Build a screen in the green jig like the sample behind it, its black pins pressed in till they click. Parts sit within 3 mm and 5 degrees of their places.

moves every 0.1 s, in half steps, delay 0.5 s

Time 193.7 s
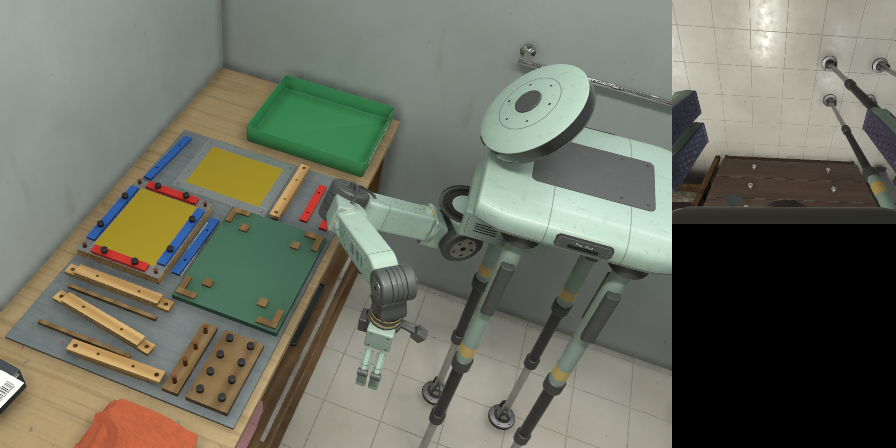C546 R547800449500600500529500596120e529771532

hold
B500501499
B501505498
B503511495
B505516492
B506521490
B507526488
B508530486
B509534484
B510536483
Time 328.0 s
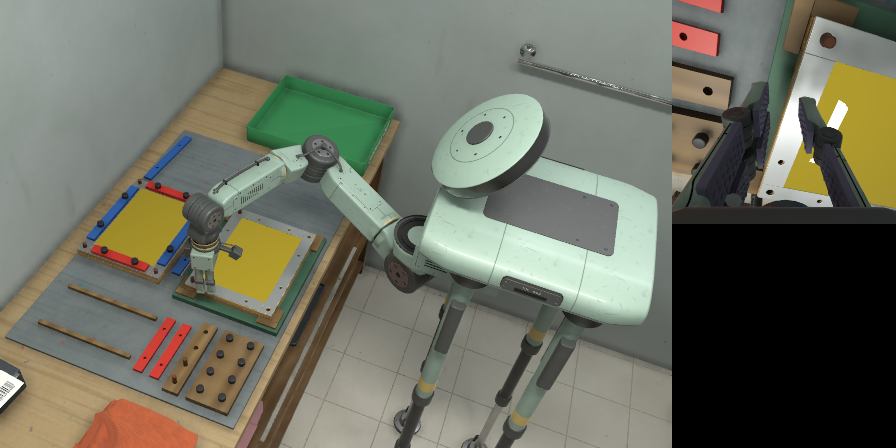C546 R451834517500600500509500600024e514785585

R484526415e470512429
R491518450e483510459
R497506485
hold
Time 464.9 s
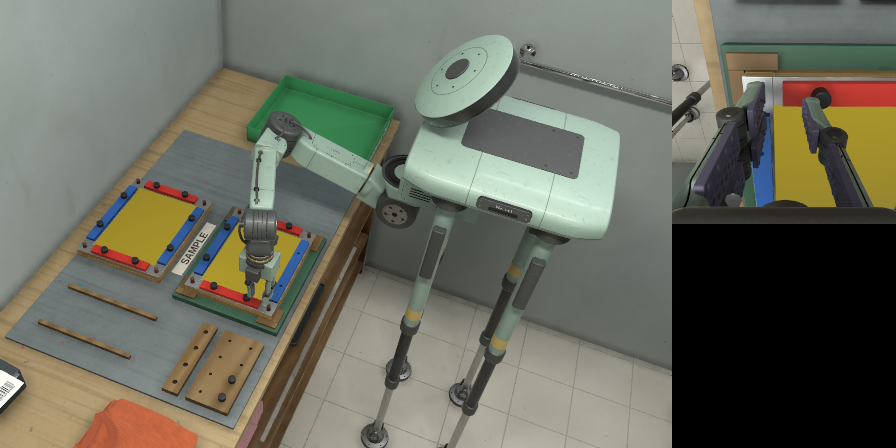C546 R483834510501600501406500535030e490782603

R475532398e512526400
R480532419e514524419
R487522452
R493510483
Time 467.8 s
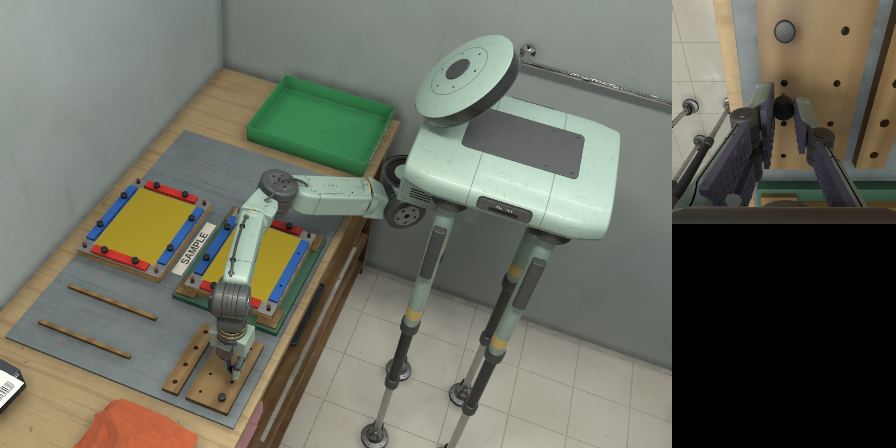C546 R473836466500600500406500535015e489786554

R546504622e517500620
R545504624e525504620
R544504621e533508617
R547504620e542512617
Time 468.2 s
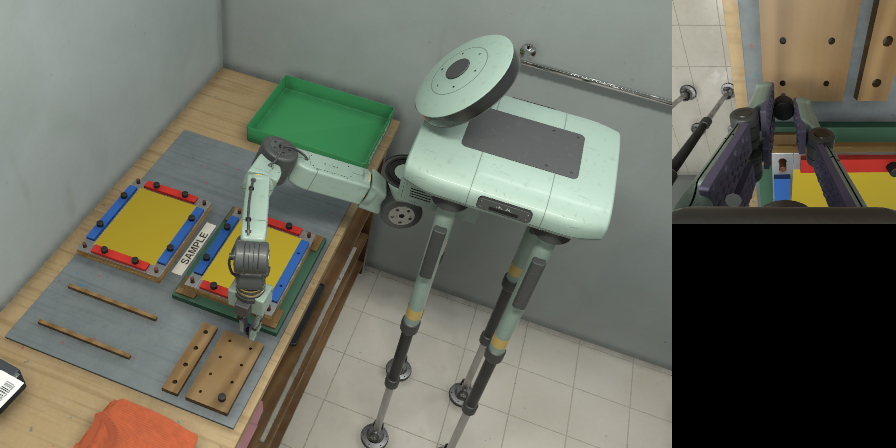C546 R481829489499600499406499535015e488780578

R548504623e551520618
R544502621e558526612
R543502618e566530610
R538502602e564530593
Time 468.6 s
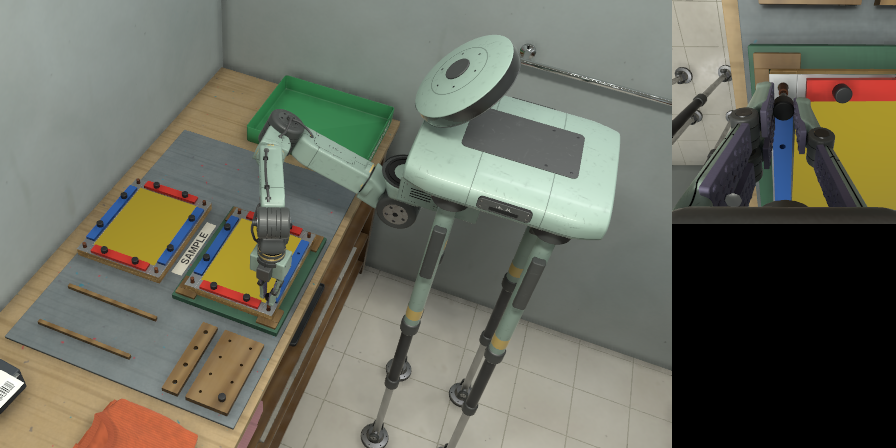C546 R491830514499600499406499535015e491780604

R532504580e555528570
R518502543e532516538
hold
R500500500
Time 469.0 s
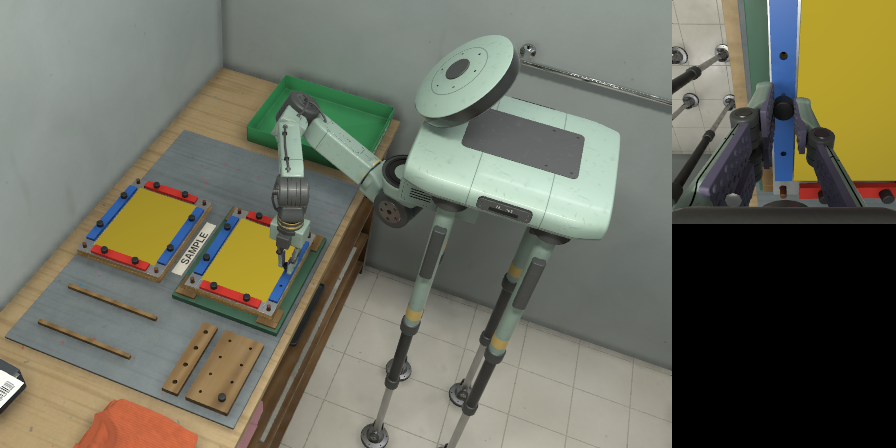C546 R500830540499600500406499535015e502783630

hold
R500502500
R499510502
R497516501
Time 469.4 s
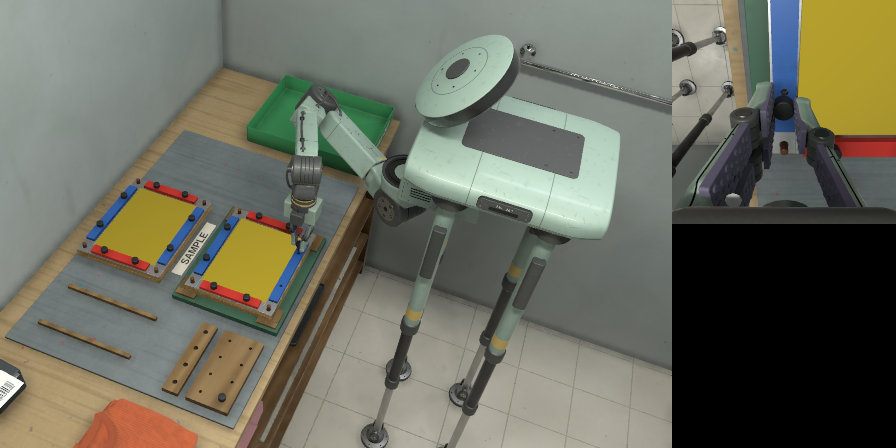C546 R507831557499600500406499535015e514789645

R498518499
R500516500
R500516500
R500516500
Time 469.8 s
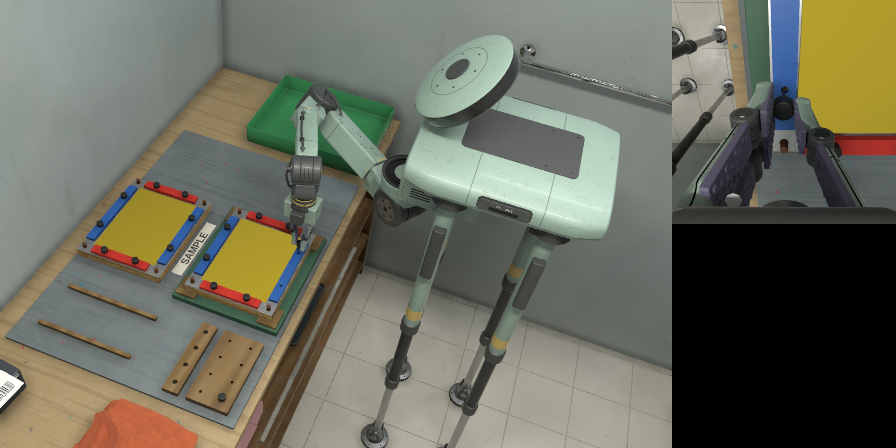C546 R507831557500600500406500535015e513789645

R500516500
R500518500
R500520500
R500518500
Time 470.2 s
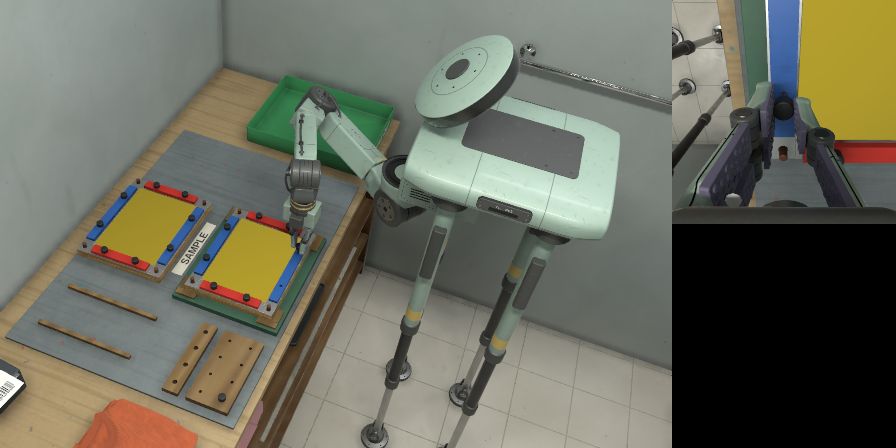C546 R507834557500600500406500535015e513791645

R500522500
R500524500
R500524500
hold
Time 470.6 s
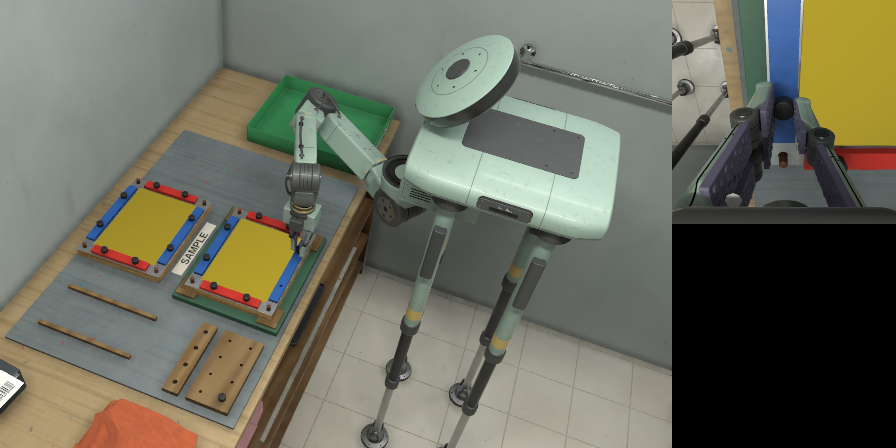C546 R507837557500600500406500535015e513792646

hold
R500508500
R500506500500500500513
R500504500
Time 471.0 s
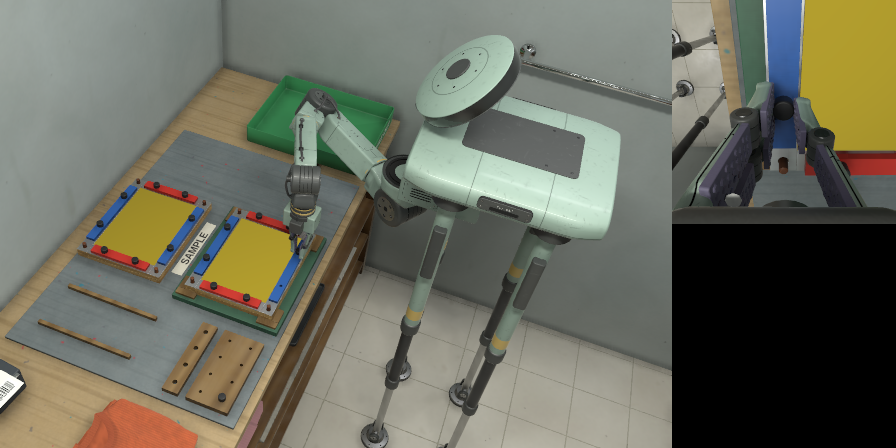C546 R507839557500600500406500535016e513793646

hold
hold
hold
hold
R499496497
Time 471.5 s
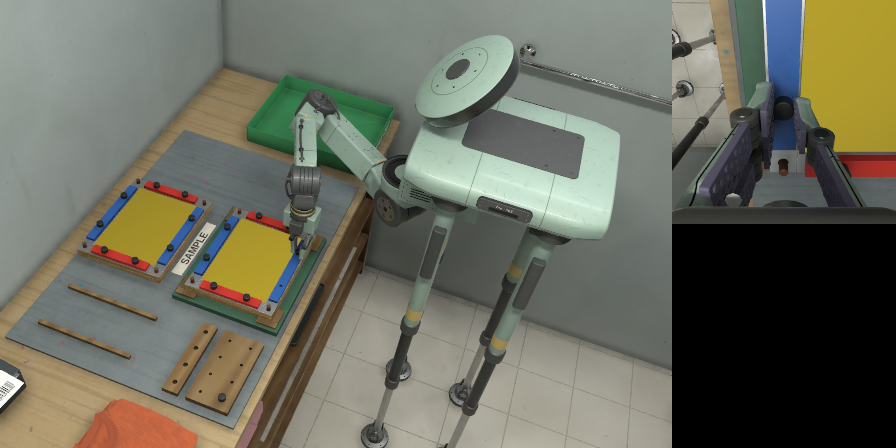C546 R507840557499600500406499535017e513794646

R496478491
R492462477
R478472443e459462444
R467488410e439460415
R460500392e432470398
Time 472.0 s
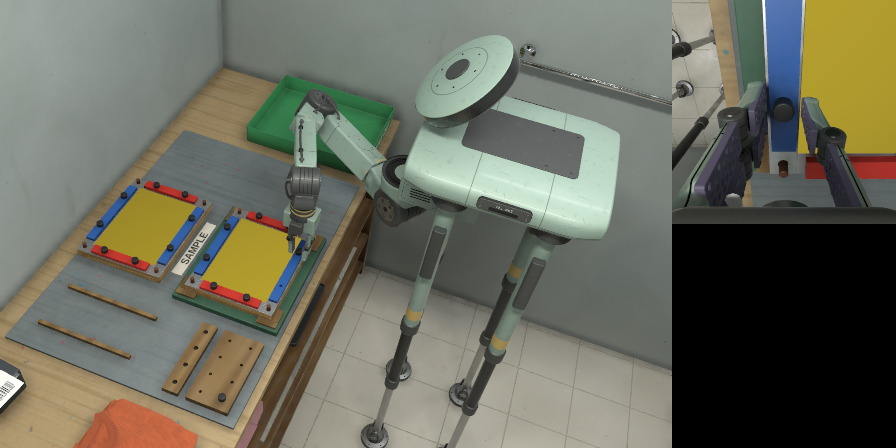C546 R507840557499600500406499535029e513794646

R458500387e436478391
R458500387e446482392
R459500385e454488391
R457502386e463490392
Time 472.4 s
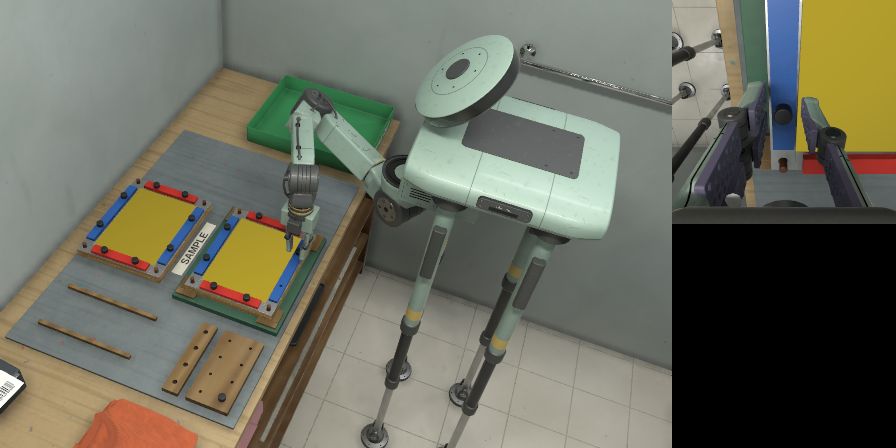C546 R504834551500600500406499535029e508789640

R457502389497502501500e471496394
R458500387e476502392
R458500387e483504391
R457502389e490506391
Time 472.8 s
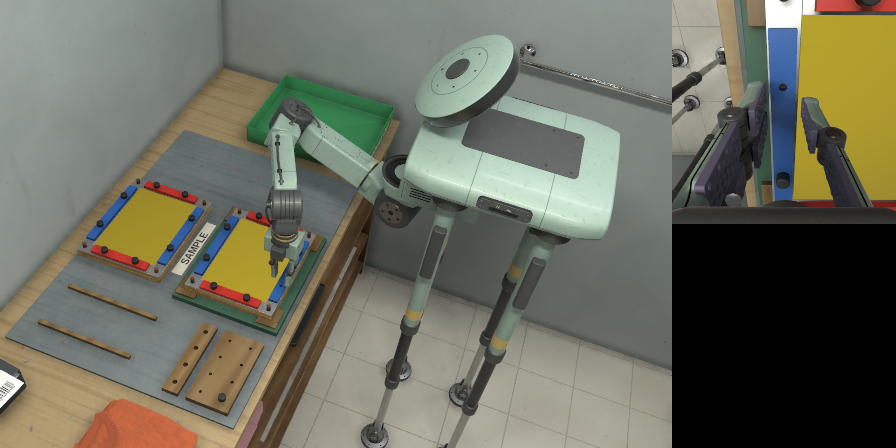C546 R496834528500600501406500535029e495783617

R457502386e497510387
R458506387e504514386
R459510390e511516386
R457518389e519522383
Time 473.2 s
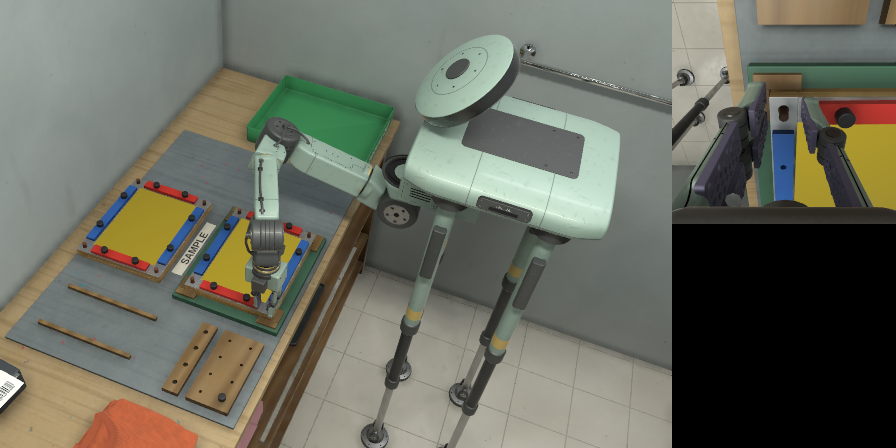C546 R487834503501600501407500536029e488782593

R456524391e527528381
R462532405e531532394
R471532423e534526411
R482522457
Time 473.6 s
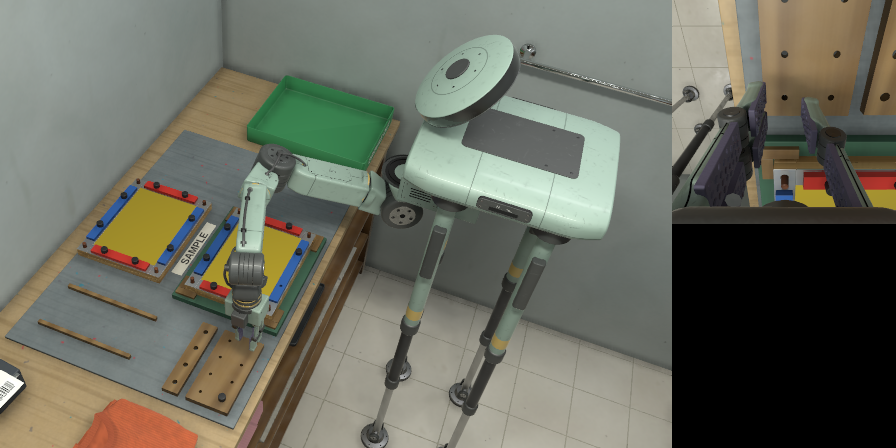C546 R478834479501600501407500536029e487784568

hold
hold
hold
R500514500
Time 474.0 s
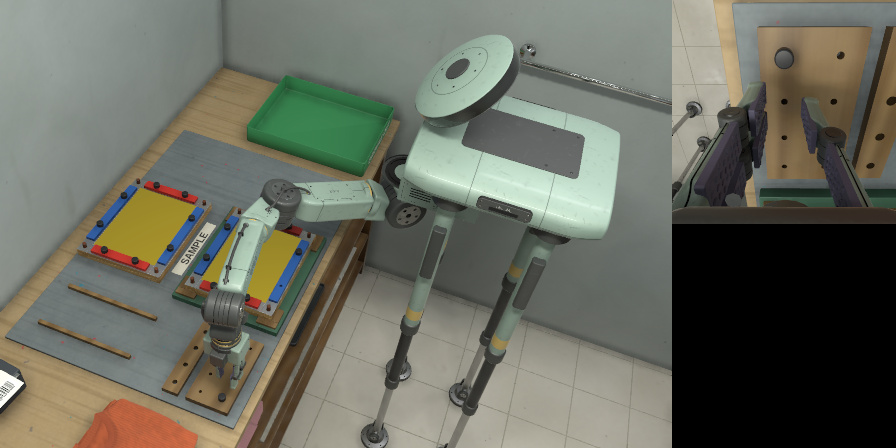C546 R470839457501600500407501536029e493789543

R499526502
R499530502500498500500
R502522501500498500472
R502512501
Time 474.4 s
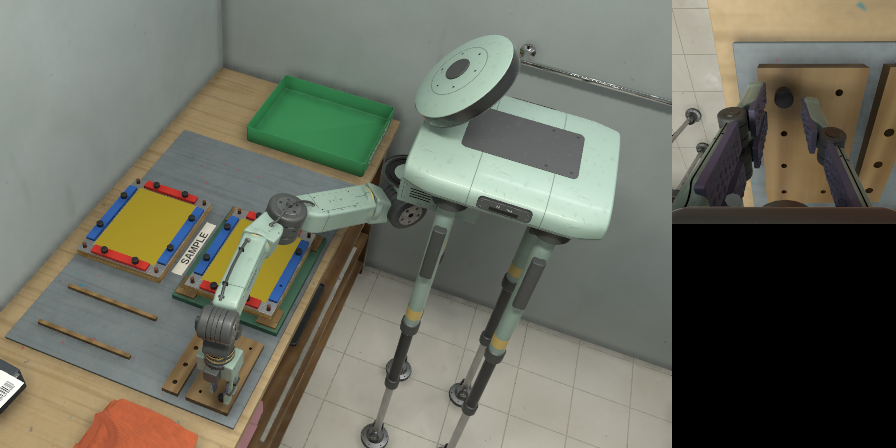C546 R467841452500600500407500536029e495791537

hold
hold
hold
hold
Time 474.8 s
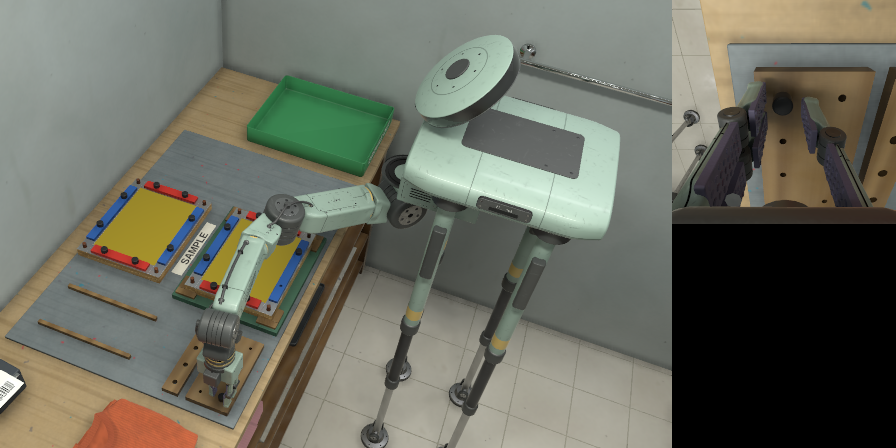C546 R467846452500600500406500535029e494793538

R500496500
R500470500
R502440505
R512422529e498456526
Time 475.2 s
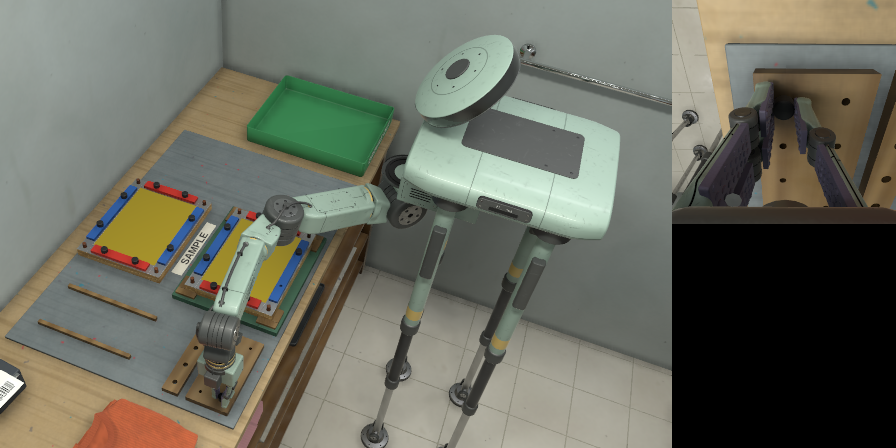C546 R467847452500600500406500535016e494794538

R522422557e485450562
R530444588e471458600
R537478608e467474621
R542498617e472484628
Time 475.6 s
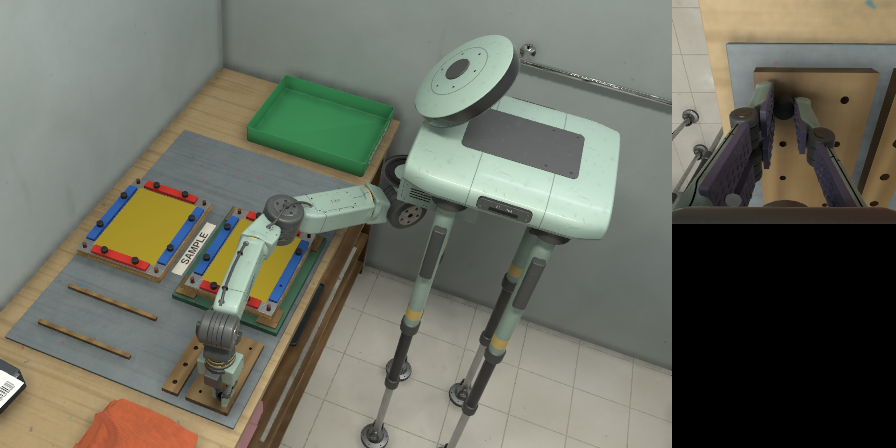C546 R467845452500600500406500535016e494793538

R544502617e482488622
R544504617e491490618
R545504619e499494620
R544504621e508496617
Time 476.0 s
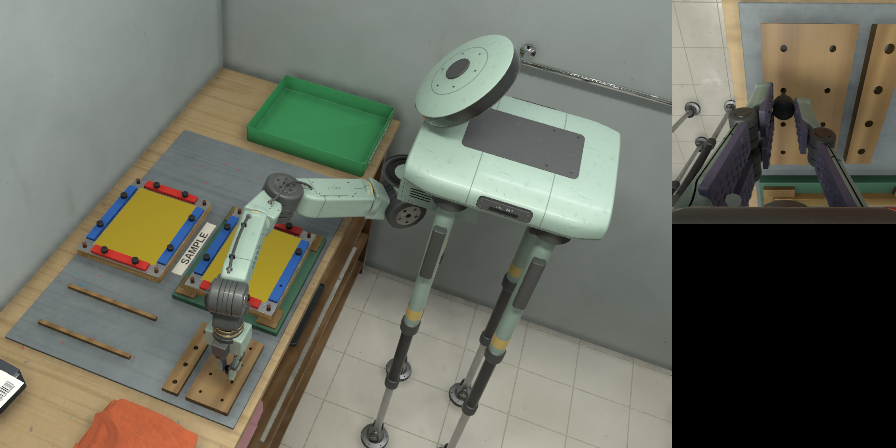C546 R472830463499600499406499535017e491784551

R545504619e515500617
R543504618e523504614
R543504616e529506611
R537504601e531508596
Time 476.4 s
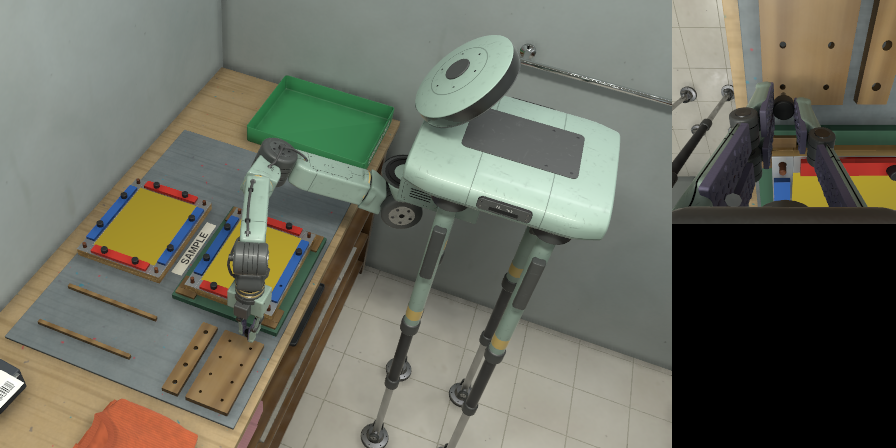C546 R481830487499600499406499535016e487781577

R531504578e528508574
R518504543
hold
hold
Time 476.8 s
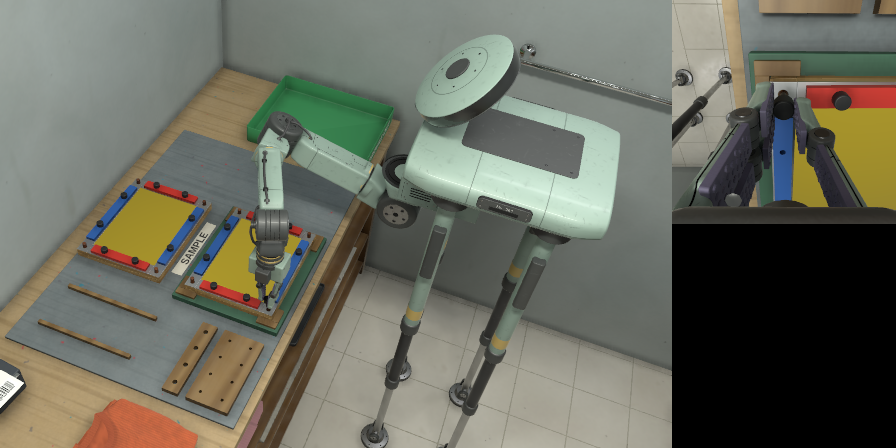C546 R490830512499600499406499535016e491780603

hold
R499508502
R501516503
R502518501
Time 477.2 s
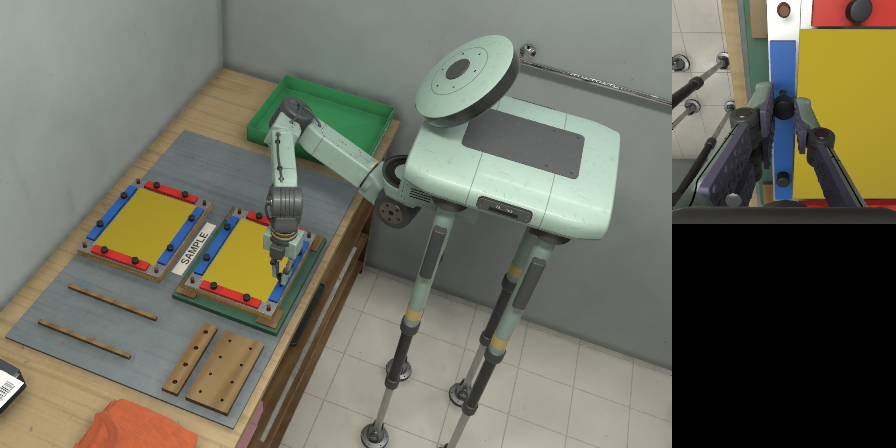C546 R496831529499600499406499535016e496782619

R500516500
R500516500
R500516500
R500516500
